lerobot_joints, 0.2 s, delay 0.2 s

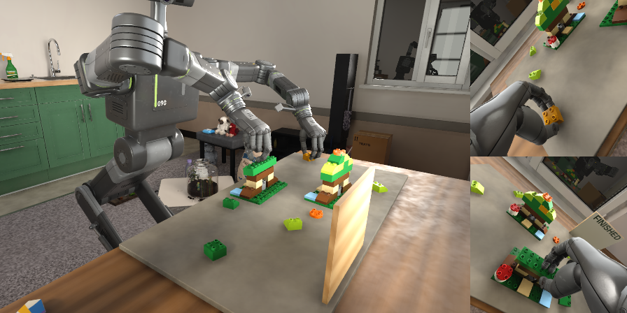R joints 113 18 -108 121 56 -81 108, 442 -3 850, 4 0 -100, 100 2 4, 12, tips 15 31 124, 23 58 124, 6 58 122, -10 40 66, -22 39 59. L joints 94 82 -103 116 70 -38 18, 454 341 773, 1 0 -100, -92 40 -1, 26, tips 15 -27 124, 24 -67 125, 6 -67 125, -10 -42 56, -22 -42 51. Torso joints 188. Base. Camera 880 -691 1117, -57 76 -31, 80 60 1
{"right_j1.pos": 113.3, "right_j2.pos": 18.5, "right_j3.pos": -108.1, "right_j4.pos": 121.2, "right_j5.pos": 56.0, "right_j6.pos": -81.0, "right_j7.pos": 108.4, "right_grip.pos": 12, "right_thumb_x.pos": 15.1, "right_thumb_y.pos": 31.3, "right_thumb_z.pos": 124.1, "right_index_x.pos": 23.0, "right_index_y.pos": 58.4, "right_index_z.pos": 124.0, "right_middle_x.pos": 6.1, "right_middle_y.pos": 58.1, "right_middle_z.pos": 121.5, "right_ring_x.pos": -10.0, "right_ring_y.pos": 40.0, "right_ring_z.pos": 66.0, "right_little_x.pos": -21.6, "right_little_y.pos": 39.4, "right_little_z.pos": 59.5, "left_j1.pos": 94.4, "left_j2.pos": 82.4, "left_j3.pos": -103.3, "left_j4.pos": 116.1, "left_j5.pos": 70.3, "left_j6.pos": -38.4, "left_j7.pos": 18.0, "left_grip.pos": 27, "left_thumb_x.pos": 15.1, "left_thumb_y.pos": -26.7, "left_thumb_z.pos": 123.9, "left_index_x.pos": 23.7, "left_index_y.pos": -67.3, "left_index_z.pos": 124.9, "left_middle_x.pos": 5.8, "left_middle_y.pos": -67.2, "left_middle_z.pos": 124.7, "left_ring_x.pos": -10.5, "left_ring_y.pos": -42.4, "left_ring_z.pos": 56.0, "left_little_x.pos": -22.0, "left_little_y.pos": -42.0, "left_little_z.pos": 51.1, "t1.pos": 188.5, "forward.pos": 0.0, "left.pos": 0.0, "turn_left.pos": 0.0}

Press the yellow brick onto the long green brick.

{"right_j1.pos": 112.4, "right_j2.pos": 18.5, "right_j3.pos": -108.9, "right_j4.pos": 121.1, "right_j5.pos": 56.6, "right_j6.pos": -80.2, "right_j7.pos": 108.6, "right_grip.pos": 34, "right_thumb_x.pos": 15.2, "right_thumb_y.pos": 31.6, "right_thumb_z.pos": 124.3, "right_index_x.pos": 26.4, "right_index_y.pos": 78.7, "right_index_z.pos": 128.0, "right_middle_x.pos": 7.3, "right_middle_y.pos": 78.9, "right_middle_z.pos": 131.2, "right_ring_x.pos": -10.2, "right_ring_y.pos": 40.1, "right_ring_z.pos": 66.0, "right_little_x.pos": -21.0, "right_little_y.pos": 38.9, "right_little_z.pos": 59.8, "left_j1.pos": 94.7, "left_j2.pos": 82.4, "left_j3.pos": -103.0, "left_j4.pos": 116.1, "left_j5.pos": 70.7, "left_j6.pos": -38.8, "left_j7.pos": 17.8, "left_grip.pos": 11, "left_thumb_x.pos": 18.9, "left_thumb_y.pos": -57.8, "left_thumb_z.pos": 111.3, "left_index_x.pos": 21.2, "left_index_y.pos": -51.0, "left_index_z.pos": 119.9, "left_middle_x.pos": 5.3, "left_middle_y.pos": -51.7, "left_middle_z.pos": 118.6, "left_ring_x.pos": -10.7, "left_ring_y.pos": -42.7, "left_ring_z.pos": 55.8, "left_little_x.pos": -21.6, "left_little_y.pos": -42.0, "left_little_z.pos": 51.0, "t1.pos": 186.7, "forward.pos": 0.1, "left.pos": -0.1, "turn_left.pos": 0.0}
